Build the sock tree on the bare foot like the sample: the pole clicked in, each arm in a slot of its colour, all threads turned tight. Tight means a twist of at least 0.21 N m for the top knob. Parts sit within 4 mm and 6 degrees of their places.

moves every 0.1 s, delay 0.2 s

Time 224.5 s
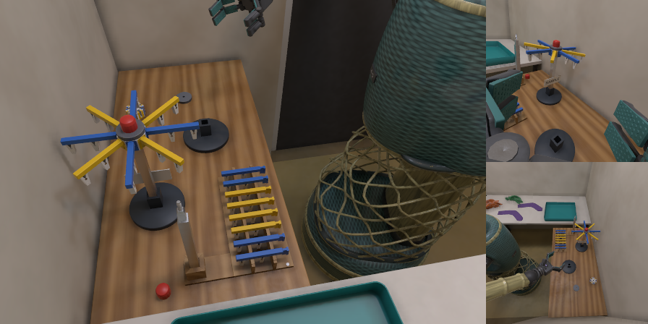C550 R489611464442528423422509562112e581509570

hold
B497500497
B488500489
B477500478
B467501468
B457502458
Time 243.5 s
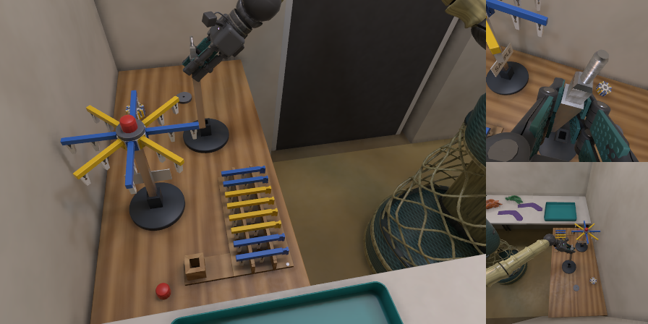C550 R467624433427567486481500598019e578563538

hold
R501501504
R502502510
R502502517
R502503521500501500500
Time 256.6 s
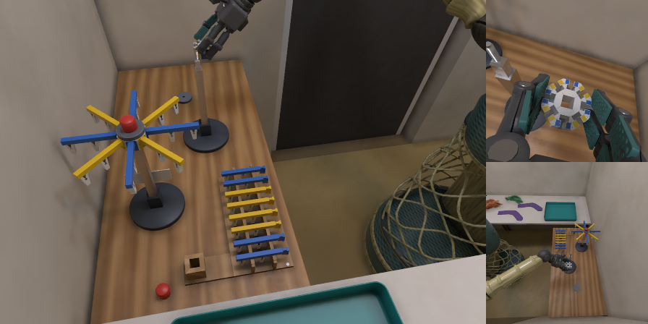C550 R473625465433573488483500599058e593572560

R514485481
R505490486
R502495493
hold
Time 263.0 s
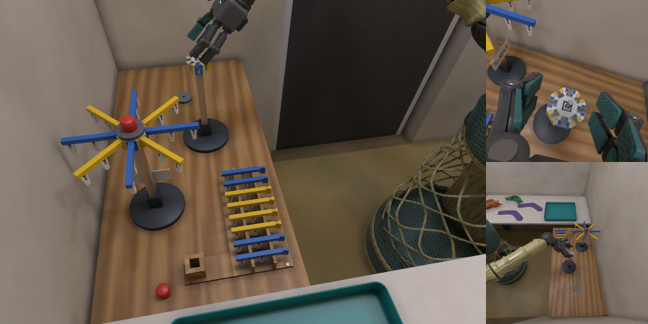C550 R471612441433573487482500598074e584558542

R532524459500500501467
R528534461
R523539463500500500478
R519543466500500498500
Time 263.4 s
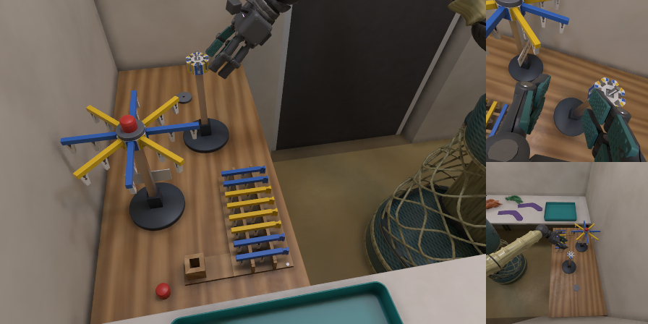C550 R485616424432572487482500598047e582552535

R516546468500499497495e478510471
R513549471501499497500
R510551474501500496500
R507552476500500496500
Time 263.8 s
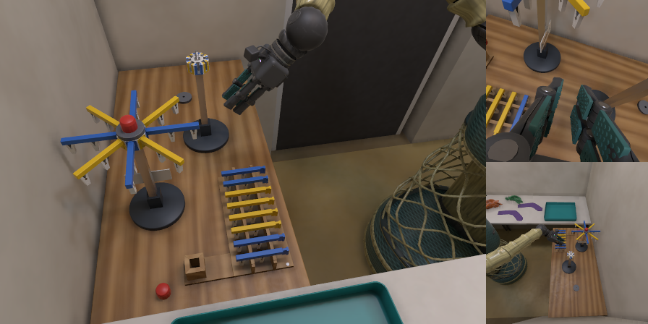C550 R494635409434574488482500598022e574553523

R504553479500499496500
R501549486
R499541491500500499500
R501528495500500499500
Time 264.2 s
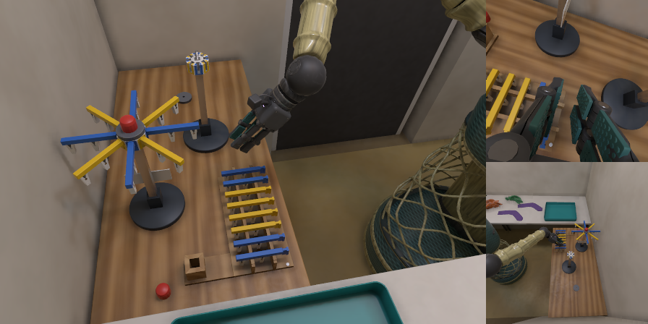C550 R497659398438578488482500598022e564560509

R501517498
R500507500
hold
hold
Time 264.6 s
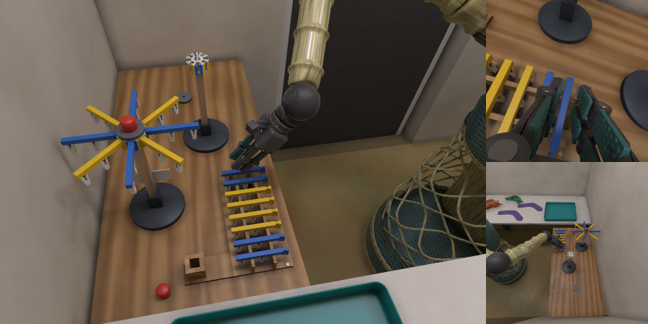C550 R497672396440579488481500598022e560567503

R501499500
R501500500
R500505500
R500510501500499500497
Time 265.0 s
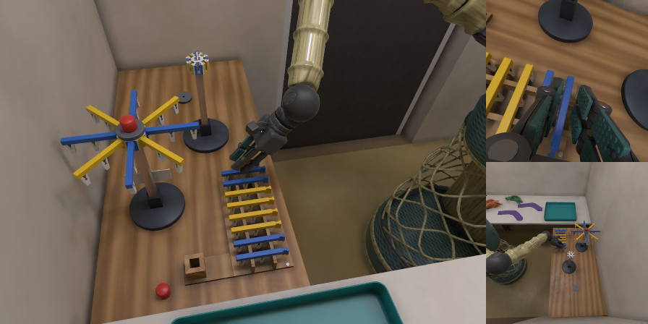C550 R497673396440579488481500598022e560567503

R500514501
R500517501
R500516500501500500500
R500512500
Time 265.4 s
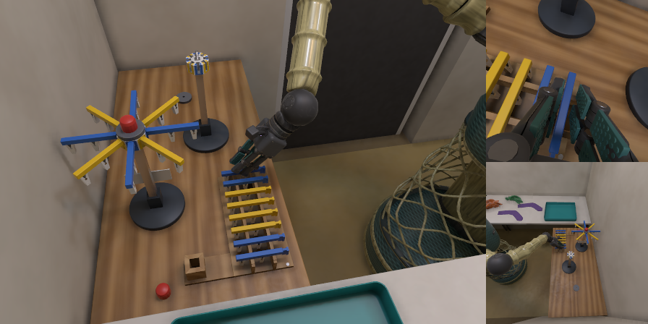C550 R497678396440579488480500598019e559569503

R501506500
R501502500500500500481
hold
hold
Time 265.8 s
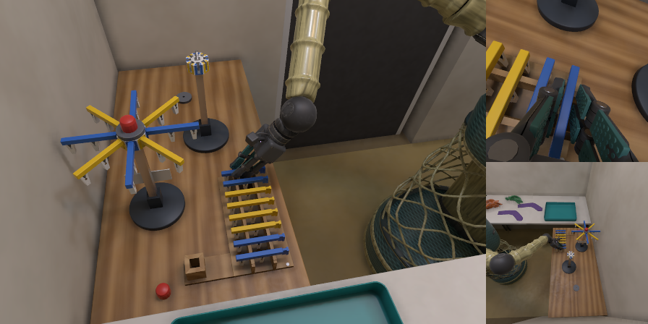C550 R497682396440579488480500598019e557572502

hold
R500499500
R500489500
R500477500
R500466501
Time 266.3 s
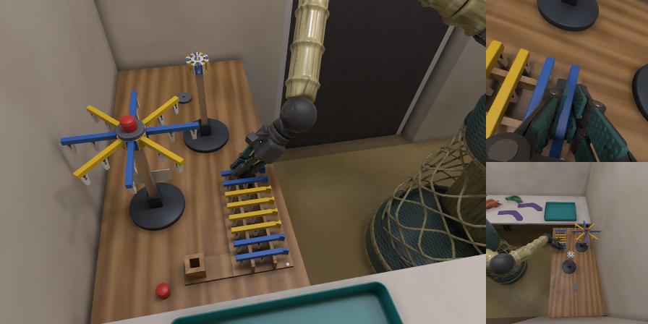C550 R497682396440579488480500598011e557572502

R499459502
R495452506500500499500
R491447510
R488445513500500498500e517481520
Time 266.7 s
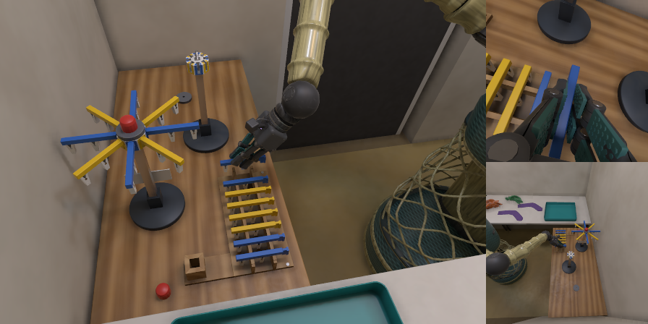C550 R497671397440579488480500598011e561565505

R486446515e516484520
R483448518500501498500e515486518
R480449520e514488517
R477451522501500499500e512492515
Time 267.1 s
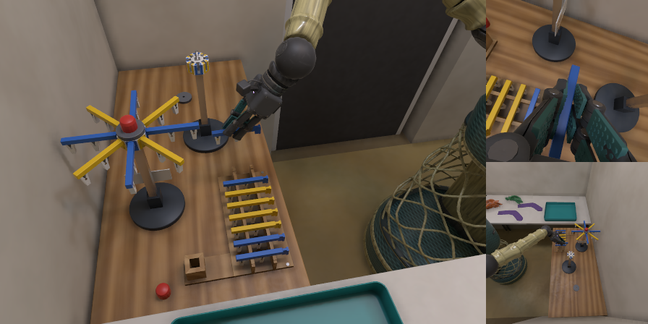C550 R492645402441580488480500598011e569556514

R475453523
R472457525
R469461527500501501500
R464466529499501502500
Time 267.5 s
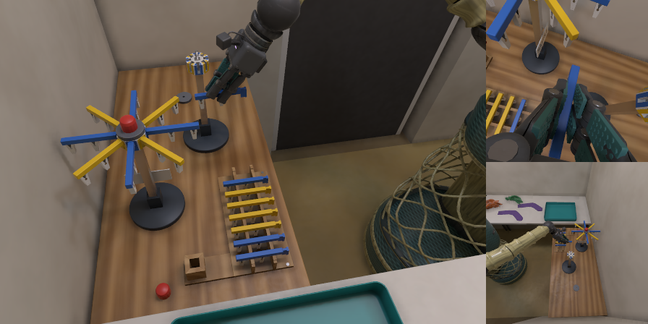C550 R482623412443581489481500598011e574552521

R461472530499500503500
R458483532
R456495531500501502500
R463509525500501502500
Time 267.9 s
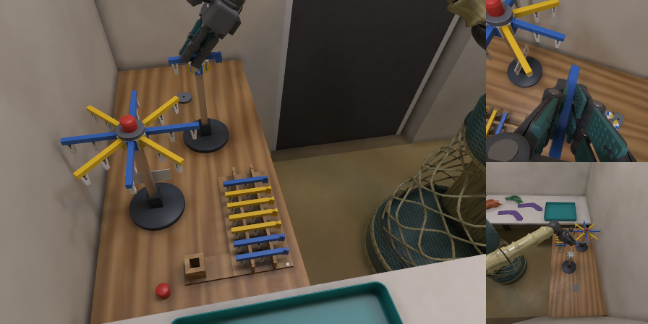C550 R466608425442580488481501598011e576552525

R473520517
R485520509
R496516503
R501508500500500501500
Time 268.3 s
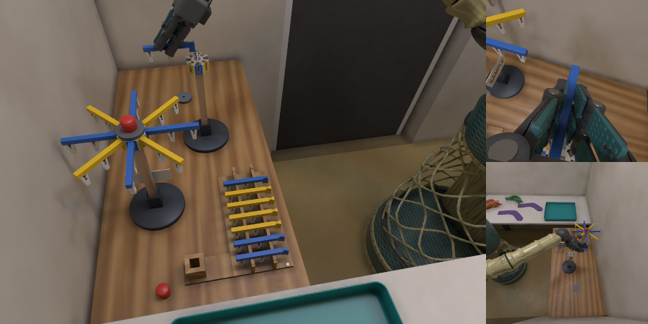C550 R449611436440579488482501598011e573558525

R501502499
R501500499
hold
hold
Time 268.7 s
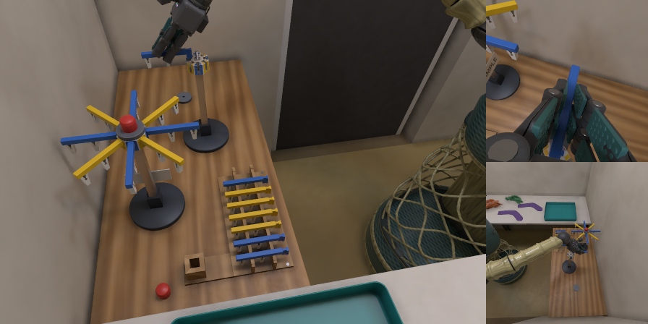C550 R448615437440579488482501598011e572559525

hold
R500500500
R498500502
R497501503500499500500
R497501503
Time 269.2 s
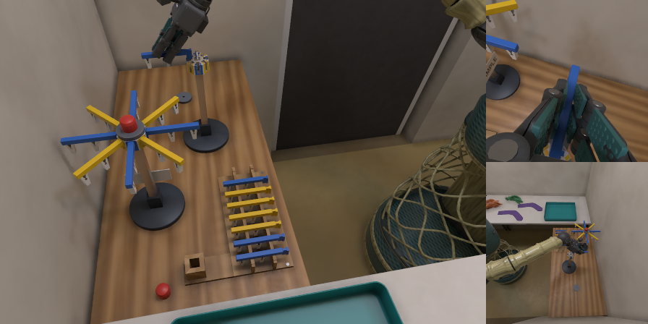C550 R448616437440579488482501598011e572559525

R498503502
R500504500
R501504499
R501504499
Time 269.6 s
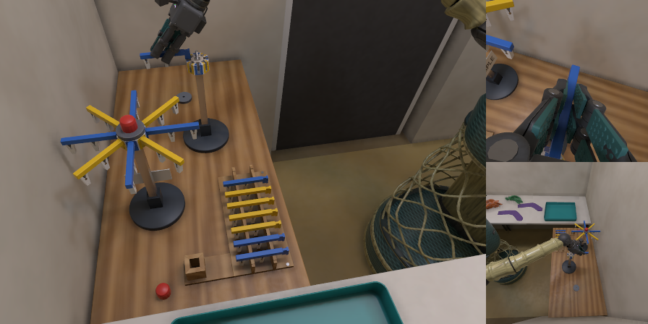C550 R447617439440579488481501598011e572561525

R501505499
R500505500
R500505500
R501505499
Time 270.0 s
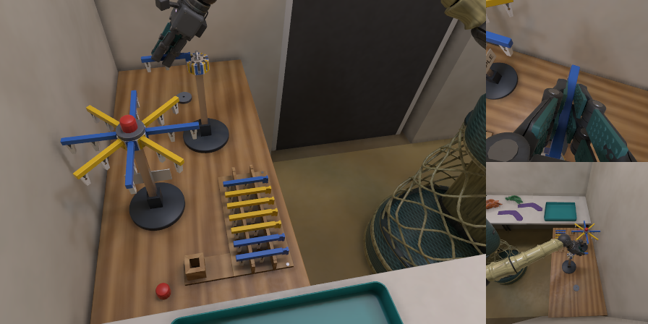C550 R447619439440579488481501598011e571561526

R501505499
R501505500
R501506500
R501506499
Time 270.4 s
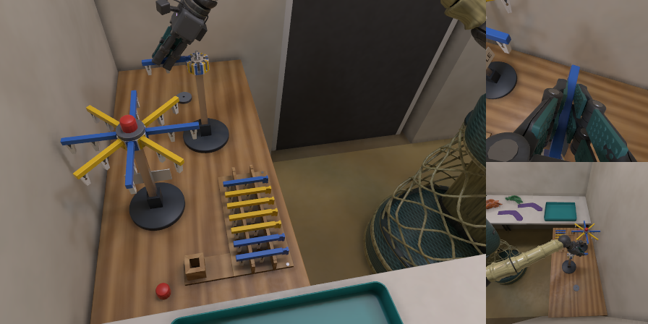C550 R447622439440579488481501598011e571562526

R500505499
hold
R501499499
hold
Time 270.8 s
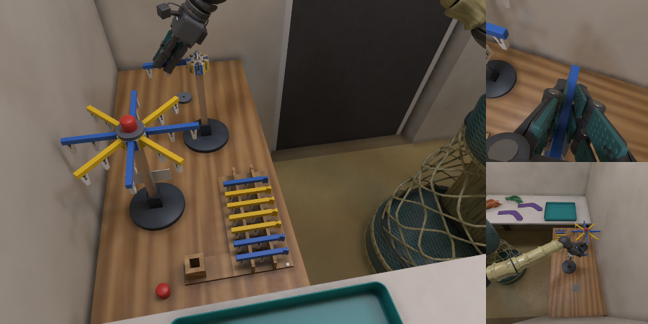C550 R447624439440579488481501598011e571563526

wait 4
R500499500500500500510
hold
hold
hold
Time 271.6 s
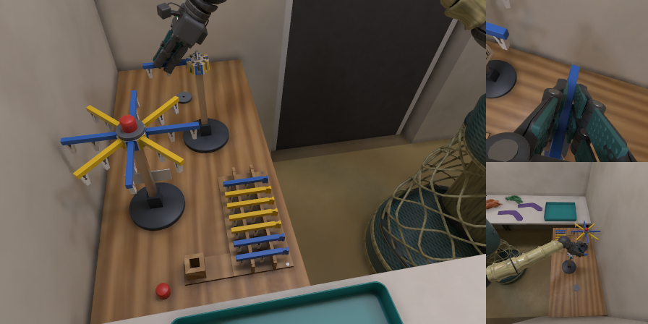C550 R447624439440579488481501598011e571563526

R501497499
R501487499
R502475498
R509468492
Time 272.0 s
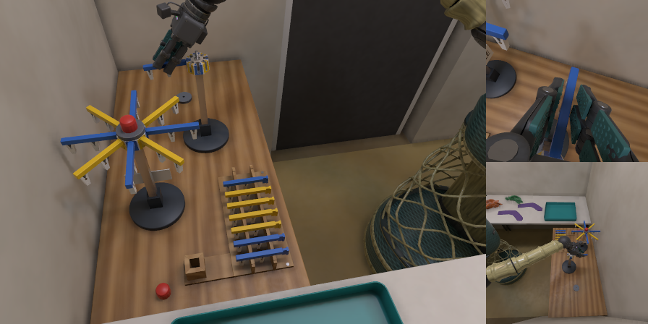C550 R447623439440579488481501598021e571563526

R518468484500500501500
R530480473500500502500
R539495464500500502500
R541509461500500502500
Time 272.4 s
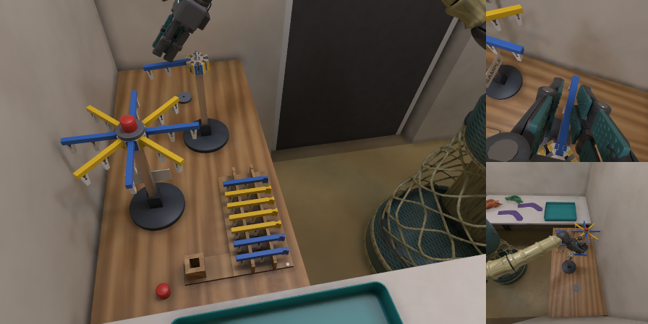C550 R451611435439579488481501598021e573557525

R540517462500500502500
R538525464500500502500
R535529465500500502500
R533534466
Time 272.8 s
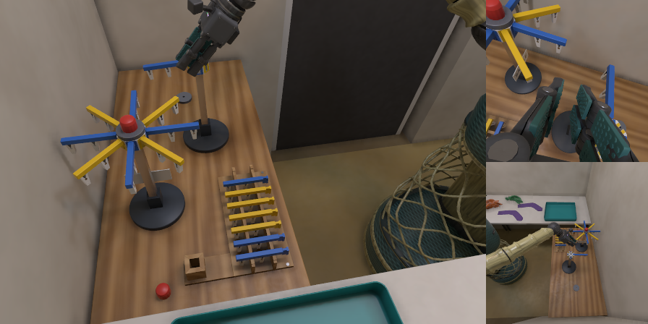C550 R468614419436576488481500598021e575552523

R531538469e489505483
R528541471
R526544473500499498500
R524546474501499497500
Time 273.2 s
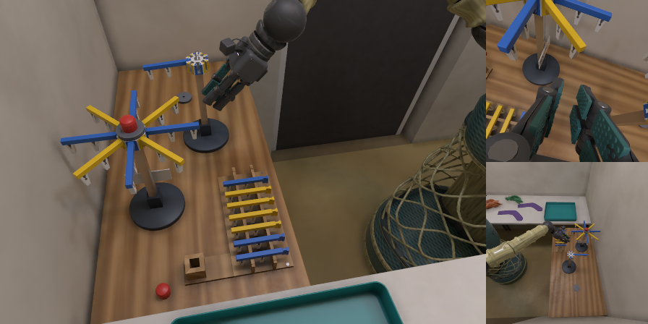C550 R482626406435575488481500598021e572551516

R522548476501500497500
R518550479500500497500
R515550483500500498500
R511545488
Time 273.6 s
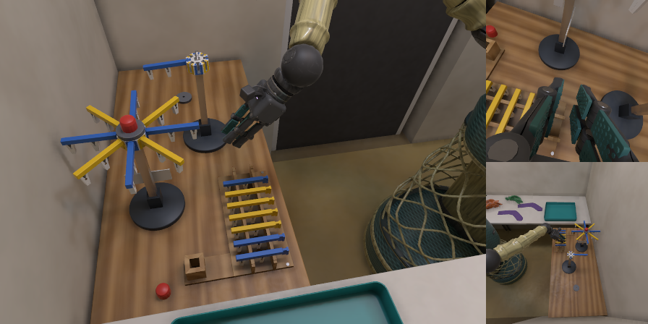C550 R494649393437577488481499598021e566555505

R507537492500500499500
R503526496
R501515499
R500506500
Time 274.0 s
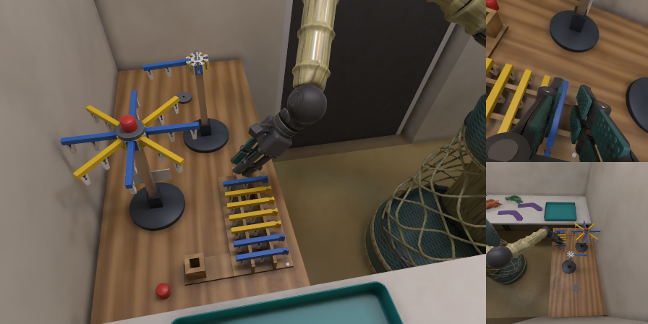C550 R499669388439578488481500598021e559563496

hold
hold
R501500500
R500505500
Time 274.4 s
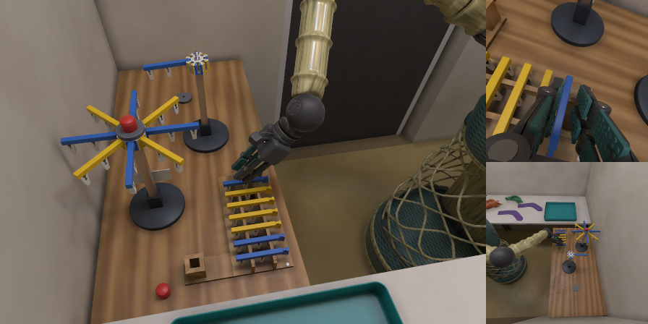C550 R499673387439579488481500598021e558565495

R500510500
R500515500
R500517499
R500515499
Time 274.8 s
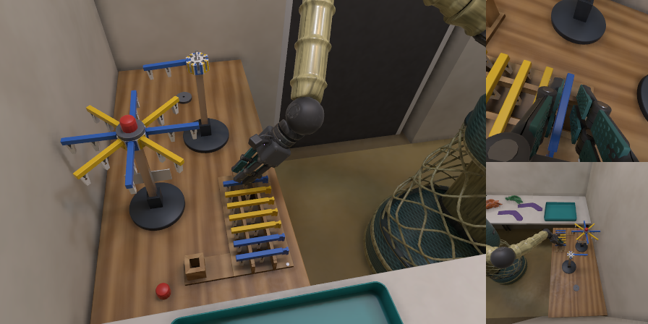C550 R499675387439579488481500598021e558567494

R500511500
R501506500
R500501500500500500479
hold
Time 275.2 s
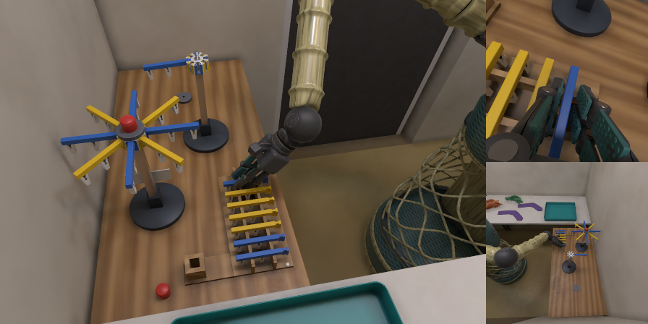C550 R499682387439579488481500598021e556570493

hold
hold
R500498500
R500488500
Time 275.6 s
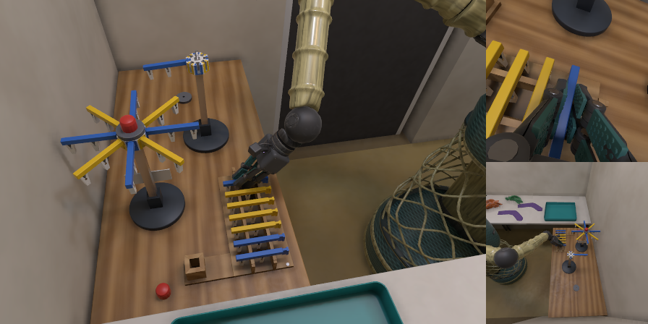C550 R499682387440579488481500598011e556571493

R500476499
R501465500500502499500
R501458503500505499500
R500450508500510499500
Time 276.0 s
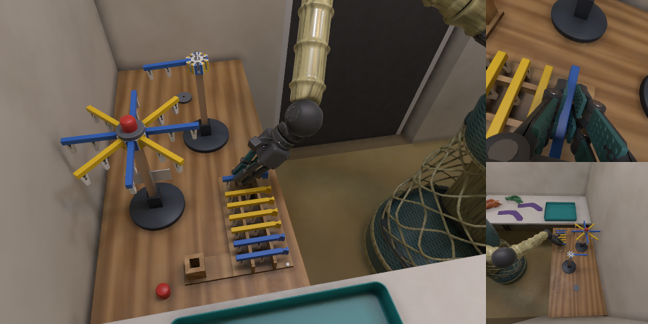C550 R499675387440579488481500598011e557568494

R498446513501514499500
R497444518501517498500
R496445522500519497500
R494446526500521497500e514480509
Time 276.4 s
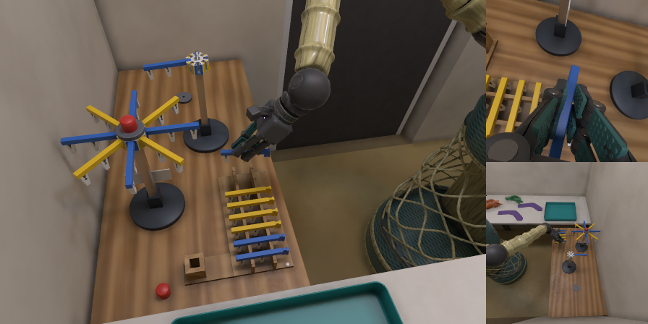C550 R498653392440580498497500600011e563556497

R493448529500522497500
R490451531500524497500
R489452533500525498500
R487454536501526499500
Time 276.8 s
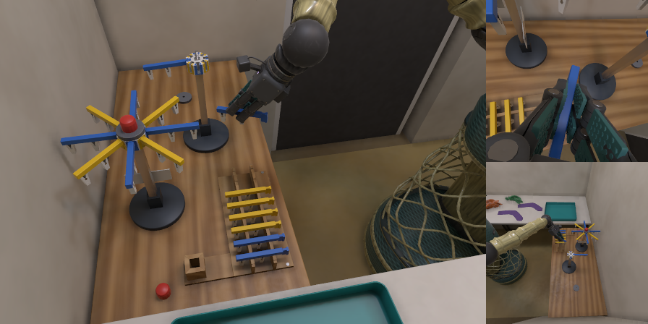C550 R496633402445582513524501597011e569547501

R485457539501526500500
R482461541501526501500
R479465544502526501500
R476471546503525501500
